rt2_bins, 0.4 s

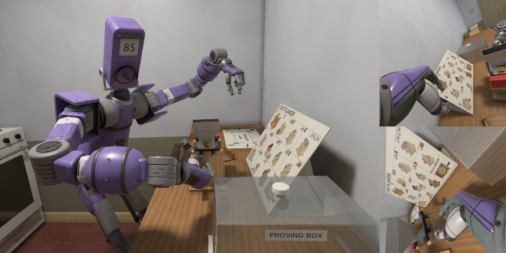R 540 -73 136, -49 87 0, 62 35 -71, 34, tips 15 22 124, 24 71 125, 6 72 125, -10 40 66. L 488 339 317, 18 -8 -98, -89 41 -20, 20, tips 15 -22 124, 16 -71 126, 6 -43 74, -10 -40 66. Base. Camera 911 -657 437, -55 79 -25, 83 56 -6

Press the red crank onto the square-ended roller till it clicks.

0 128 128 128 128 128 128 190 128 132 128 128 125 128 128 124 128 128 128 128 128 128 128 128 128 128 202 128 128 128 128 128 128 128 128 128 128 128 128 128 128 128
